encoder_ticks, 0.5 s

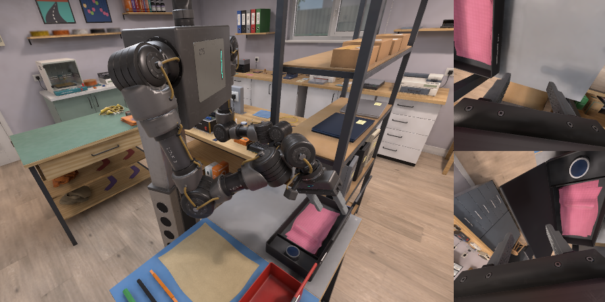R joints 13 -1 -13 115 -10 -96 -46, 546 -154 248, 52 7 -85, -80 39 -46, 63. L joints -6 2 -18 116 -2 -100 89, 379 155 115, 16 -5 -99, -92 36 -16, 70. Torso joints 941. Base. Camera 463 -688 706, -34 80 -49, 93 37 -4
2194,2035,1902,3351,1937,960,1530,63,1981,2068,1842,3364,2021,909,3062,70,941,0,0,2048

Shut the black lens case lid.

2215,2081,1884,3243,1939,1095,1558,63,1981,2068,1842,3364,2020,909,3062,70,941,0,0,2048
